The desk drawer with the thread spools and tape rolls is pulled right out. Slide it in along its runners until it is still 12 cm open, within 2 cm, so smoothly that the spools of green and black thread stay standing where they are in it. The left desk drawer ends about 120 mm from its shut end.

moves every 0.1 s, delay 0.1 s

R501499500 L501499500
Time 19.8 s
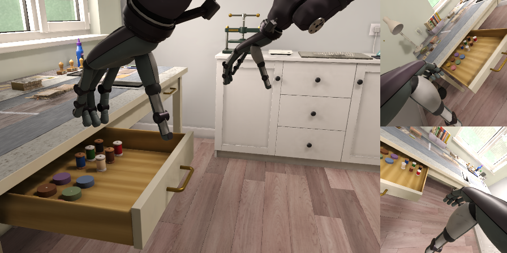C519 R542549486500600500417500556114t515476637i521609641m504609641r487610636l472611618e647453456 L478541364500600500583500444114t515524637i521391641m504391641r487390636l472389618e578450318

R500501497
R499504492500499500500
R497512483499498499500
R494519473499497498500
R491528462498495496500
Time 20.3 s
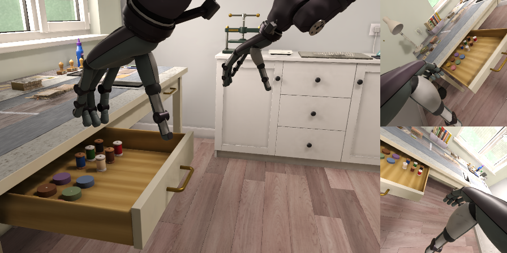C519 R541552482501600499416501555114t515476637i521609641m504609641r487610636l472611618e645453456 L478541364500600500583500444114t515524637i521391641m504391641r487390636l472389618e578450318

R489534454498493495500
R488538449498491494500
R488539447497490494500
R488539446497489493500
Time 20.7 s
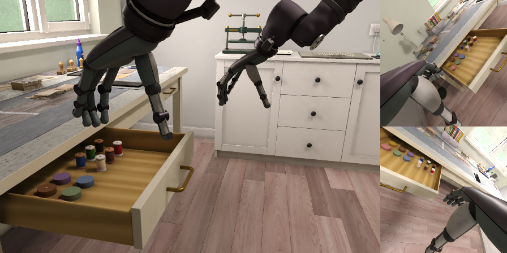C519 R537564466508600498412508547114t515476637i521609641m504609641r487610636l472611618e634457456 L478541364500600500583500444114t515524637i521391641m504391641r487390636l472389618e578450318

R489539447496489493500
R488539447497489493500
R488539447497489493500
R487539447497490494500
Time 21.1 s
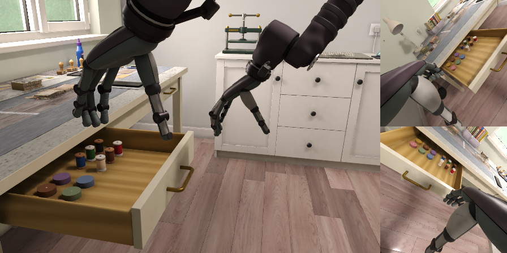C519 R533578447517598495408518534114t515476637i521609641m504609641r487610636l472611618e620463454 L478541364500600500583500444114t515524637i521391641m504391641r487390636l472389618e578450318

R487540447497491495500
R486537451498493496500
R486533456498495497500
R487525467
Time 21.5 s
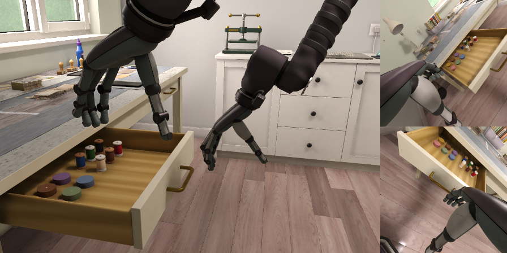C519 R528592428525597495406525523114t515476637i521609641m504609641r487610636l472611618e605472450 L478541364500600500583500444114t515524637i521391641m504391641r487390636l472389618e579450318

R489516478
R492508488
hold
hold
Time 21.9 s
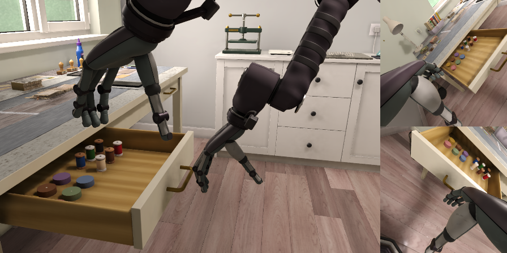C519 R524598421526596494406526522114t515476637i521609641m504609641r487610636l472611618e600475447 L478541364500600500583500444114t515524637i521391641m504391641r487390636l472389618e579450318

hold
R501499501
hold
hold
R502498501
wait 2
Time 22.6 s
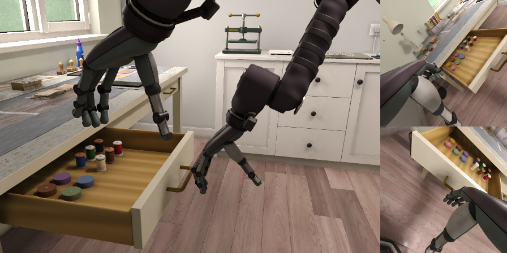C519 R524598421525597494406526522114t515476637i521609641m504609641r487610636l472611618e600475447 L478541364500600500583500444114t515524637i521391641m504391641r487390636l472389618e578450318

hold
R499499501
R496499502
R492500503
R489500503500500501500
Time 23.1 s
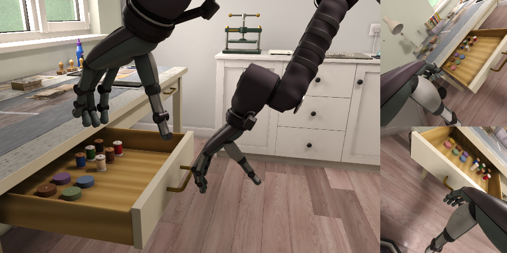C519 R523598421525597494406526522114t515476637i521609641m504609641r487610636l472611618e600475447 L478541364500600500583500444114t515524637i521391641m504391641r487390636l472389618e578450318

R486500503501500502500
R484501504e493510502
R480502505501500503500
R476502506501500504500
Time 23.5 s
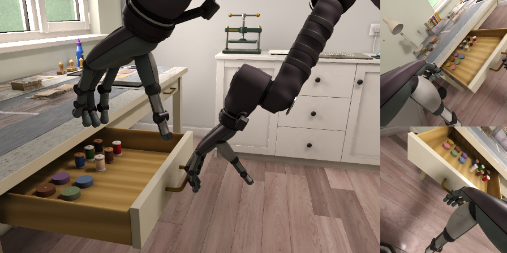C519 R518599422524597495406524522114t515476637i521609641m504608641r487610636l472611618e597479447 L478541364500600500583500444114t515524637i521391641m504391641r487390636l472389618e579450318

R472503507501500505500m500502500
R469503507501500505500
R467503508501500505500
R466503508501500506500m500502499
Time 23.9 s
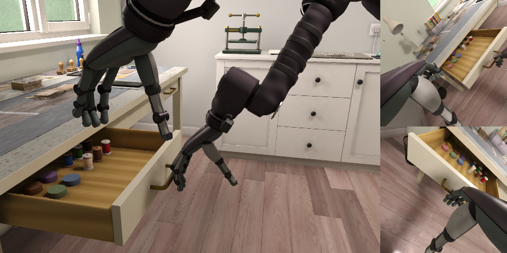C519 R507600425519598496404519523114t515475637i521609641m504609641r487610636l472611618e593484446 L478541364500600500583500444114t515524637i521391641m504391641r487390636l472389618e579450318

R466503508501500506500
R466503508501500506500
R467503508501500506500
R467503508501500506500
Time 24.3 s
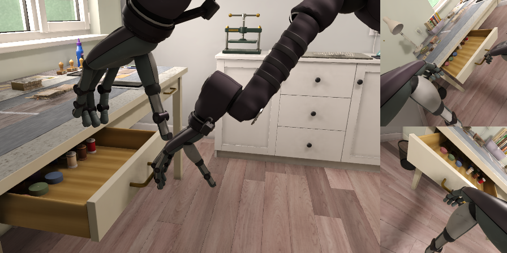C519 R494602428512599497403513523114t515475637i521609641m504609640r487610636l472611618e588491445 L478541364500600500583500444114t515524637i521391641m504391641r487390636l472389618e579450318

R467503508501499506500m500502500
R467503508501500505500
R468502508501500505500
R470502507502500505500
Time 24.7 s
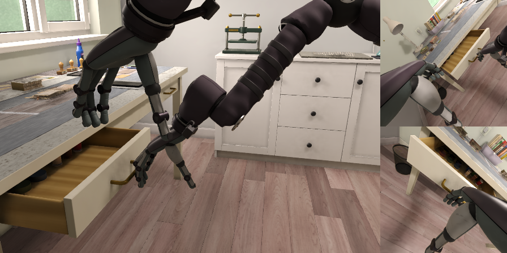C519 R482603431506600498403506523114t515475637i521609641m504610640r487610636l472611618e583499443 L478541364500600500583500444114t515524637i521391641m504391641r487390636l472389618e579450318

R475502506501500505500m501501500
R480501505501500504500
R486500503
R491500502501500502500
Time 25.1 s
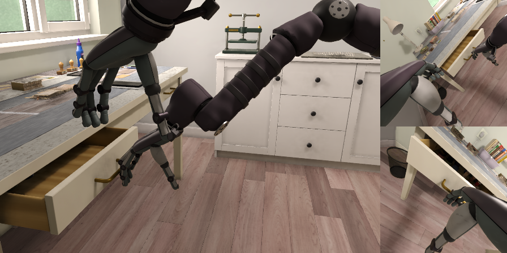C519 R474604433502600500403502523114t515476637i521609641m504610641r487610636l472611618e581505442 L478541364500600500583500444114t515524637i521391641m504391641r487390636l472389618e579450318

Rm499500500
R499499501500500501500
hold
hold
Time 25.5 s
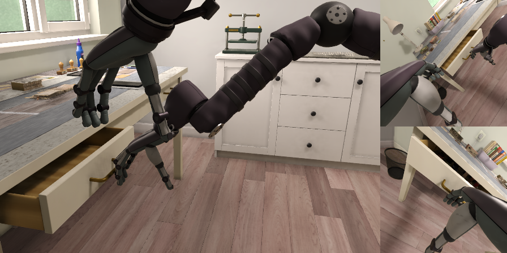C519 R471604433500600500403500523114t515476637i521609641m504610641r487610636l472611618e580507441 L478541364500600500583500444114t515524637i521391641m504391641r487390636l472389618e579450318

hold
hold
hold
R502499499m500500499
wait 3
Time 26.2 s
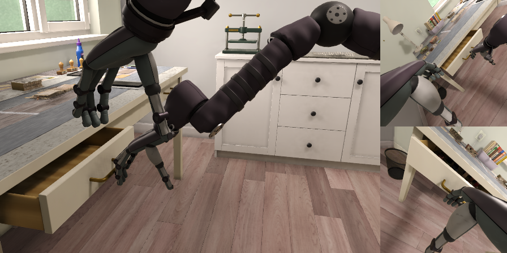C519 R471604433500600500403500523114t515476637i521609641m504610640r487610636l472611618e580507441 L478541364500600500583500444114t515524637i521391641m504391641r487390636l472389618e579450318

R509498499500500499500m500500501
R519497496499500498500e506487507
R532495493499500496500
R542493491499500494500
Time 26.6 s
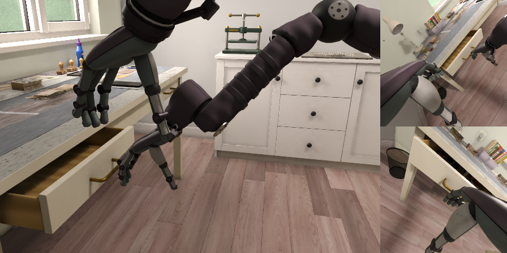C519 R476604432502600499403502523114t515476637i521609641m504610641r487610636l472611618e582502442 L478541364500600500583500444114t515524637i521391641m504391641r487390636l472389618e579450318

R547493490499500493500
R546493490498500493500
R538495492498500494500
R527496495499500495500
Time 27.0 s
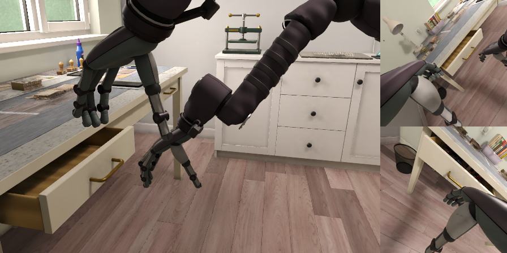C519 R492601428510599498403510523114t515476637i521609641m504610641r487610636l472611618e588491444 L478541364500600500583500444114t515524637i521391641m504391641r487390636l472389618e579450318

R516498497
hold
hold
hold
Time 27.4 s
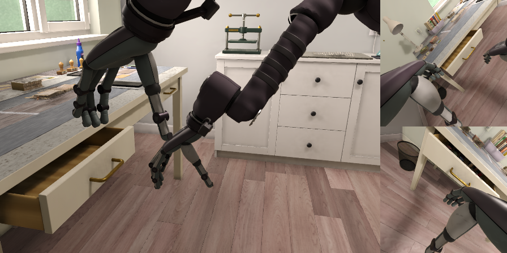C519 R496601427512599498403513523114t515476637i521609641m504610641r487610636l472611618e589489445 L478541364500600500583500444114t515524637i521391641m504391641r487390636l472389618e579450318

hold
hold
hold
hold
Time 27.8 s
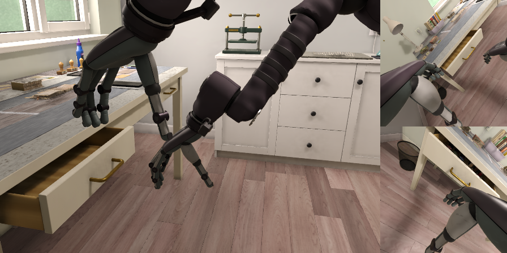C519 R496601427513599497403513523114t515476637i521609641m504610641r487610636l472611618e589489445 L478541364500600500583500444114t515524637i521391641m504391641r487390636l472389618e579450318

hold
hold
hold
hold
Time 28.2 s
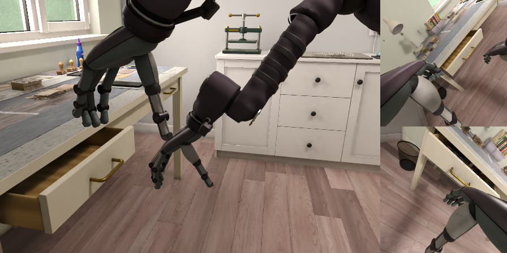C519 R496601427513599497404513523114t515476637i521609641m504610641r487610636l472611618e589489445 L478541364500600500583500444114t515524637i521391641m504391641r487390636l472389618e579450318

done
